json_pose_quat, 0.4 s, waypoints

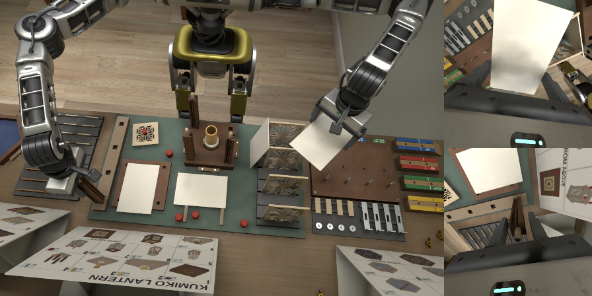R 581 -288 989, 0 0 -100, 100 -1 0, 42. L 400 354 1058, 0 0 -100, -67 -74 0, 103. Base. Camera 822 78 1746, -45 -1 -89, -8 100 3
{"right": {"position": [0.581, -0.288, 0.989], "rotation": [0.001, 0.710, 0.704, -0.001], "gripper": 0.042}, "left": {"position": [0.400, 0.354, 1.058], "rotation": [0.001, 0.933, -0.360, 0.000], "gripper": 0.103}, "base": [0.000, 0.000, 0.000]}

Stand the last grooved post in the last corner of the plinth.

{"right": {"position": [0.581, -0.288, 0.985], "gripper": 0.002}, "left": {"gripper": 0.092}}
